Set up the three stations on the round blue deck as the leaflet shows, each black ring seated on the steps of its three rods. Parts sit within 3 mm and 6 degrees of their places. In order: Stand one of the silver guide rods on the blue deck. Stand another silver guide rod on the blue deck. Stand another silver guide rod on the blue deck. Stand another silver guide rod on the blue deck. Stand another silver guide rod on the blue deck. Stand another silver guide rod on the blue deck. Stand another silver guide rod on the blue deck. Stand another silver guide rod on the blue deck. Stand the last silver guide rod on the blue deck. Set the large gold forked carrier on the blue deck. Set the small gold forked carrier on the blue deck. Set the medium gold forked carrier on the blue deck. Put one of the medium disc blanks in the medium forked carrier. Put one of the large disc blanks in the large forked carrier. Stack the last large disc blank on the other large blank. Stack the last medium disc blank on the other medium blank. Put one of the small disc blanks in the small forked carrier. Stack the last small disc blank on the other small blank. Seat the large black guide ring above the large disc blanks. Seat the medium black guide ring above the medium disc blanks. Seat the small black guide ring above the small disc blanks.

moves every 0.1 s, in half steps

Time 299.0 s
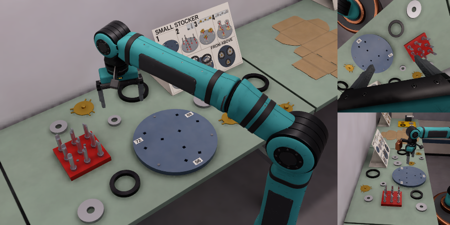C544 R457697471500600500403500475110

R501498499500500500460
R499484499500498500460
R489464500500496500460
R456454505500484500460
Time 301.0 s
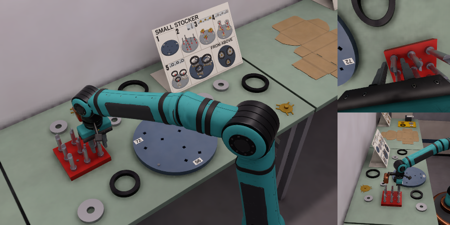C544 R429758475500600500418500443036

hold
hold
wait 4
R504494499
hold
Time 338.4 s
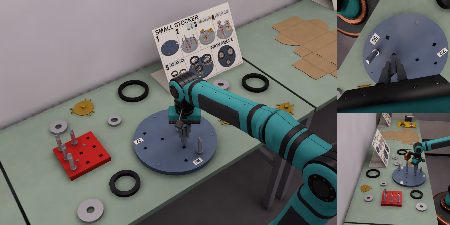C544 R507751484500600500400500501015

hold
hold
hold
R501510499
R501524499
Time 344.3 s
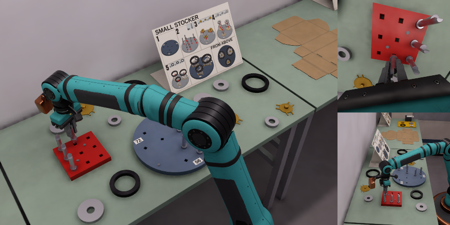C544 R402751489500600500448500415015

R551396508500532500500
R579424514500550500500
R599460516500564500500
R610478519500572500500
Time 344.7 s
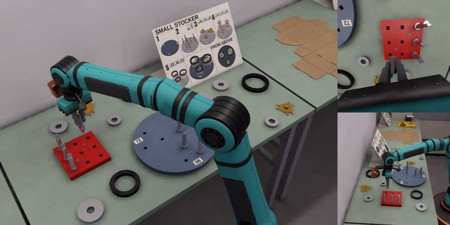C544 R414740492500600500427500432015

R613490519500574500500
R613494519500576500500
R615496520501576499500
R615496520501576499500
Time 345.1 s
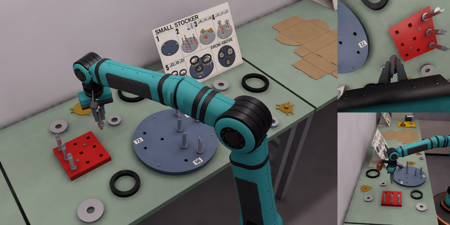C544 R432739495500600500405500468015

R615496520501574499500
R615496520500574500500
R615496518500574500500
R616498519500576500500
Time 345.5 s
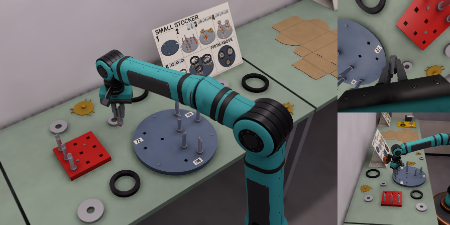C544 R449739499499600500400499508015

R613502519501574499500
R608512519500572497500
R588534516500558497500
R565552511500542500500
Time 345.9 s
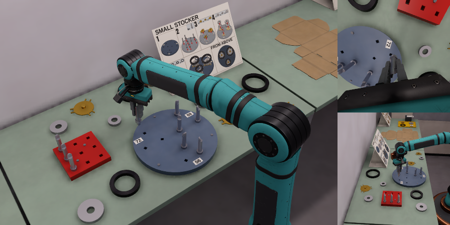C544 R465742502500600500410500544015

R540556505500524500500
R521548501
R508532500
R504518499
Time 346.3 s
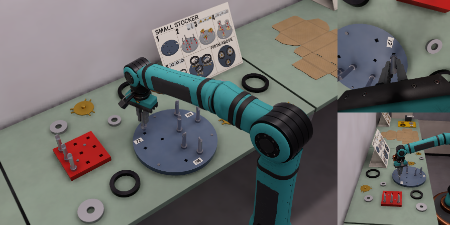C544 R469750502500600500414500551015

hold
hold
hold
hold
R501510499
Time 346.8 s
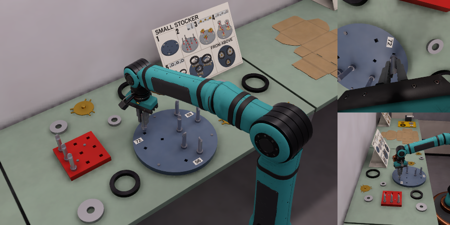C544 R469751502500600500414500551015

R501524499
R501534499
R501536499
R501528499
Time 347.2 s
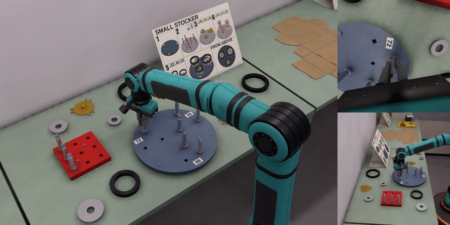C544 R469757502500600500414500551015

R501518499
hold
hold
hold
hold
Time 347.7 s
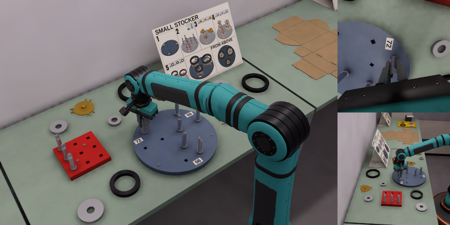C544 R469758502500600500414500551015

R503498500500500500521
hold
hold
R503498497
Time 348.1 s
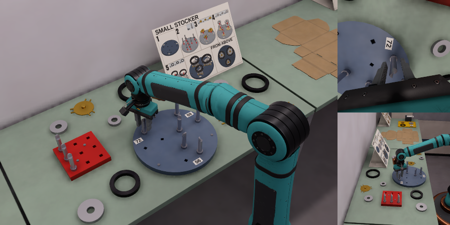C544 R469759502500600500414500551036

R503486497
R503464497
R501428499
R500390497
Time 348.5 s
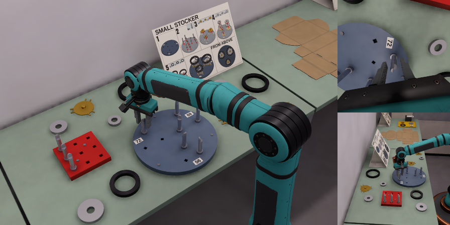C544 R469752502500600500414500551036

R483366486500492500500
R454360466500478500500
R423374444500462500500
R395400424500448500500
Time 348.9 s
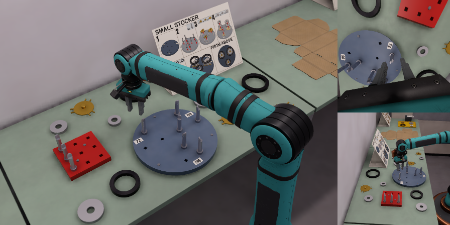C544 R461732497500600500408500540036

R378426410500440500500
R365450403500434500500
R359466398499432501500
R358478396499430501500
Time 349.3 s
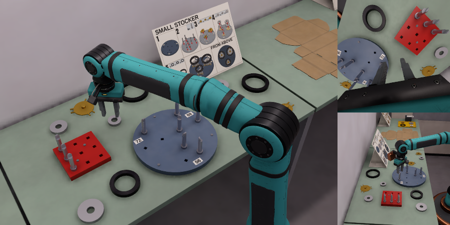C544 R440724482500600501400500505036

R355488396499428501500
R355498396499428501500
R362522401499432501500
R376558409499440501500
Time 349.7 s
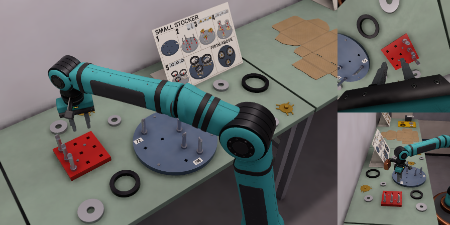C544 R417724467500600501405501468036

R403600427499452501500
R435634452499468501500
R464644473499482501500
R487636487
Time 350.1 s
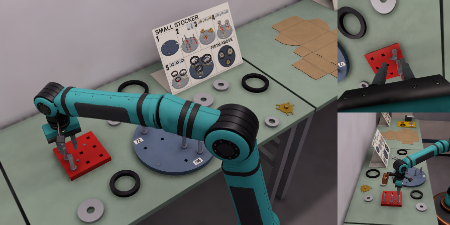C544 R407744459501600500412501452036

R497610494
R501580496
R501552499
R501530499
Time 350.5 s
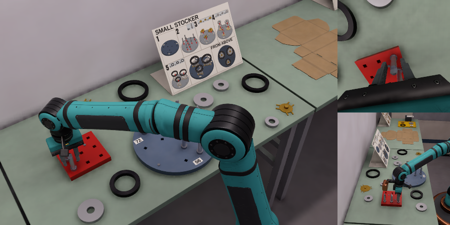C544 R406757459500600500413500451036

R501516499
hold
hold
hold
hold
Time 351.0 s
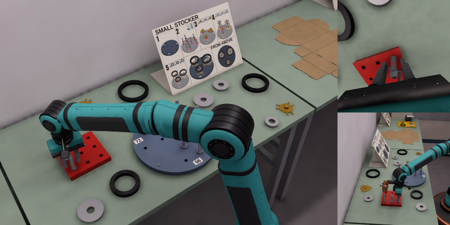C544 R406759459500600500413500451036

R503496497500500500464
hold
hold
R503496500
R503484500
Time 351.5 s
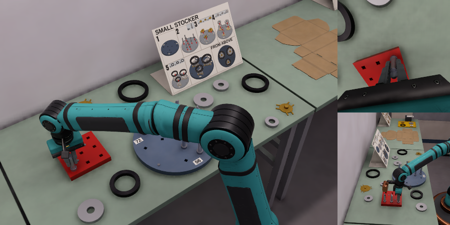C544 R406759459500600500413500451015

R503462500
R506428500
R513390498500502500500
R541378501500512500500
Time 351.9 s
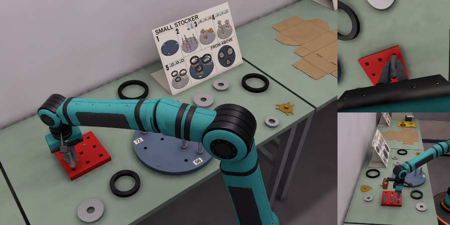C544 R407750459500600500413500451015

R585388505500524500500
R629420509500538500500
R658452510500546500500
R671478511500550500500
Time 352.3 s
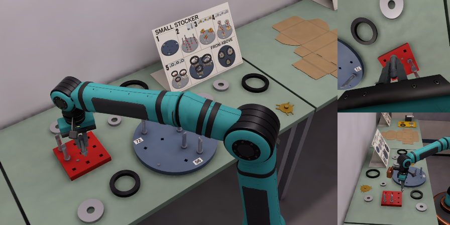C544 R423736460499600500406499467015

R677492511501550499500
R678496513501550499500
R678498513501552499500
R681500513501552499500
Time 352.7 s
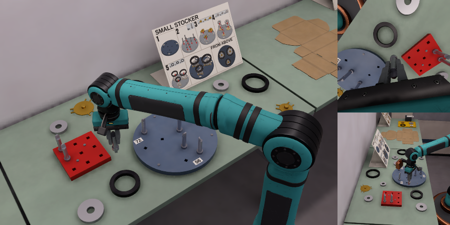C544 R451735463499600500400499494015

R681502513501552499500
R680506511500552497500
R678510513500552497500
R677520511500552497500
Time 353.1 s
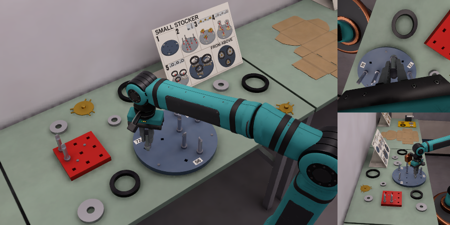C544 R479736465499600500403499523015

R674528511501550499500
R654542509501544499500
R622556508501534499500
R582562505501524499500
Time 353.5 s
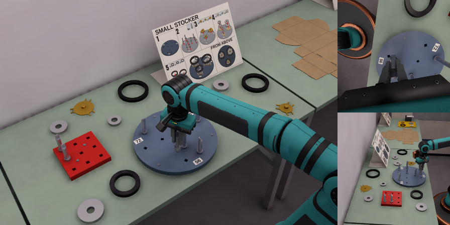C544 R503742467499600500411499546015

R545558502
R521544501
R507528499
hold
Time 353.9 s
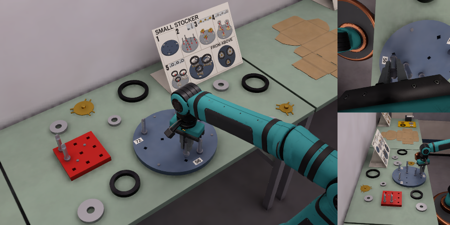C544 R509750468500600500414500551015

hold
R501500499
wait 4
R500498497
hold
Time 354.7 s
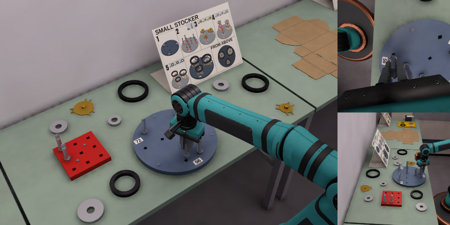C544 R509751467500600500414500551015

hold
R499512499
R499526499
R500536500
R501534499
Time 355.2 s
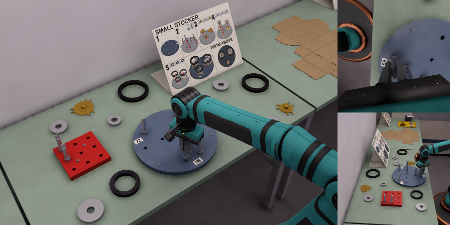C544 R509755468500600500414500551015

R501526499
R500518497
hold
R501502499
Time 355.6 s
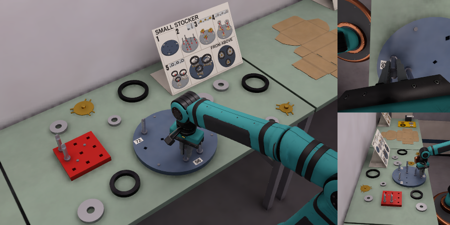C544 R509758467500600500414500551015

hold
hold
R500500500500500500521
hold
hold
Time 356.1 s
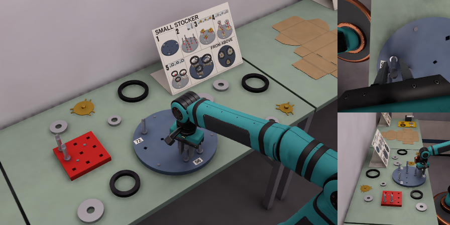C544 R509759468500600500414500551036

hold
R500486497
R500462497
R500422497
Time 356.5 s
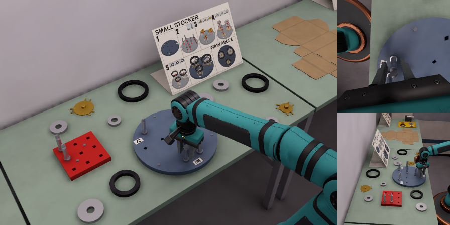C544 R509757468500600500414500551036

R499380499
R487350499500498500500
R465336499500494500500
R426356501499490499500
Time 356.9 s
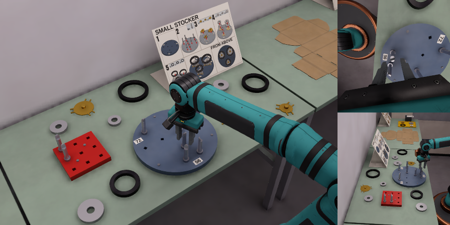C544 R507736468499600501414499550036

R381394501499484499500
R346438503499480499500
R323470503500476500500
R313488501499474501500
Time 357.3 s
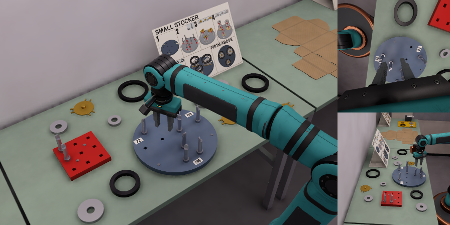C544 R486723468501600500409500542036

R309496500499474501500
R308500501499474501500
R308502501499474501500
R309502503500474503500
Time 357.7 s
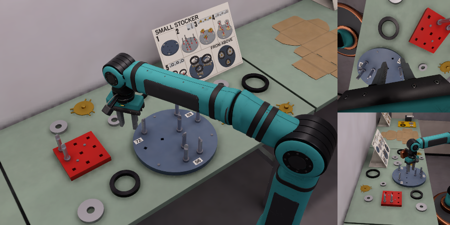C544 R456722469501600500404501528036

R309500503500474503500
R311500501500474503500
R311500501499474501500
R316516501499474501500
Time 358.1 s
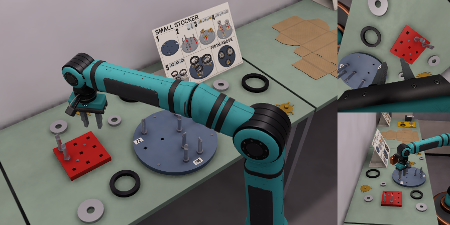C544 R426722470500600500401500515036

R326544503499476501500
R356584501500480503500
R398626501501486501500
R439648499
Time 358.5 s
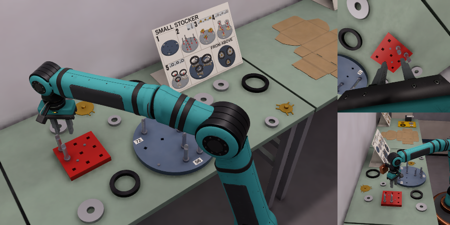C544 R402733470501600500400501503036

R470648499
R490626499
R499594499
R501560499
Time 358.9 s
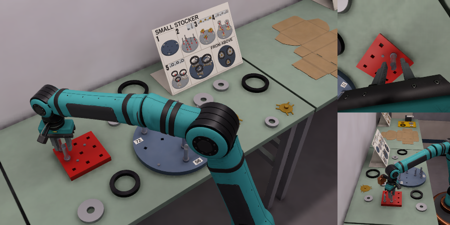C544 R398754470500600500400500501036

R501536499
R501518499
hold
hold
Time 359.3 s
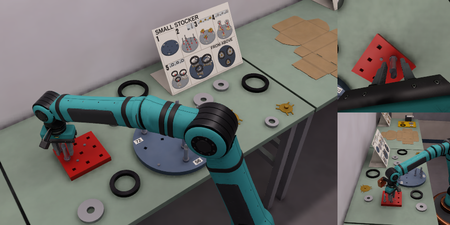C544 R398759470500600500400500501036

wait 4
R504496499
hold
hold
R503496500499500501464
hold
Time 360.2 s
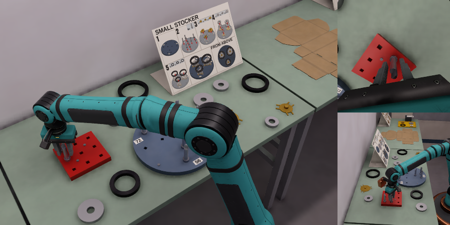C544 R398759470500600500400500501021

hold
R503496500500500500500
R501482499
R501460499
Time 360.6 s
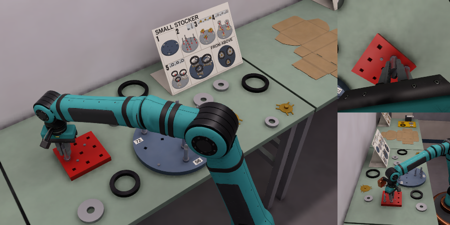C544 R398759470500600500400500501015

R507422499500498500500
R517382503500494500500
R548370511500484500500
R594390522500470500500
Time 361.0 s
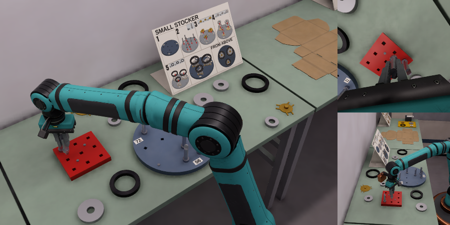C544 R401744471500600500400500498015

R635428534500456500500
R664460541500446500500
R677480545500440500500
R680492545501438499500
